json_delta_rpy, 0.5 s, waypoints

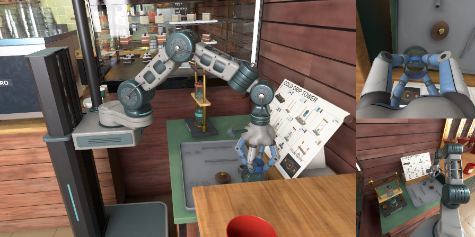R 589 -316 122, 0 0 -100, 61 79 0, 51, tips 0 -34 157, 35 0 158, 0 35 157, -35 0 158. Camera 300 -1021 625, 3 91 -41, 100 -6 -4

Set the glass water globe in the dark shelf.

{"arm": {"position": {"x": -3.3, "y": 9.1, "z": 33.3}, "grip": 0.21, "thumb": {"thumb_x": 0.0, "thumb_y": 23.5, "thumb_z": -9.9}, "index": {"index_x": -33.6, "index_y": 0.0, "index_z": -15.7}, "middle": {"middle_x": 0.0, "middle_y": -33.5, "middle_z": -15.7}, "ring": {"ring_x": 33.6, "ring_y": 0.0, "ring_z": -16.7}}}
